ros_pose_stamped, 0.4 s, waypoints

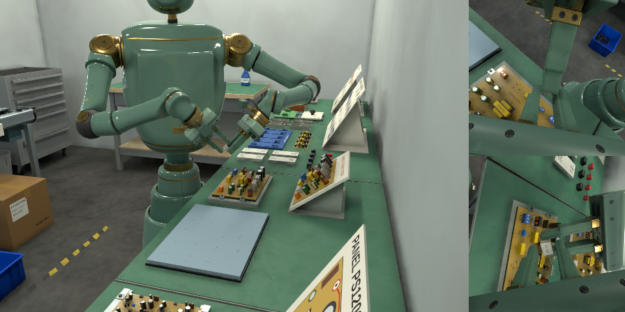R 398 105 942, -3 70 -71, 1 71 70, 27. L 397 129 928, -1 -71 -71, -100 0 1, 19. Base. Camera 1541 -161 1306, -91 24 -32, 26 97 0
right_pose: {position: {x: 0.3981, y: 0.1053, z: 0.9422}, orientation: {x: 0.002, y: -0.925, z: -0.380, w: 0.018}}
right_gripper: {position: 0.0271}
left_pose: {position: {x: 0.3970, y: 0.1289, z: 0.9282}, orientation: {x: 0.654, y: -0.653, z: 0.267, w: 0.272}}
left_gripper: {position: 0.0192}
base: {forward: 0.0000, left: 0.0000, turn_left: 0.000}

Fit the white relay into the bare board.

right_pose: {position: {x: 0.3985, y: 0.1055, z: 0.9417}, orientation: {x: 0.002, y: -0.925, z: -0.380, w: 0.018}}
right_gripper: {position: 0.0091}
left_gripper: {position: 0.0142}
base: {forward: 0.0000, left: 0.0001, turn_left: 0.000}
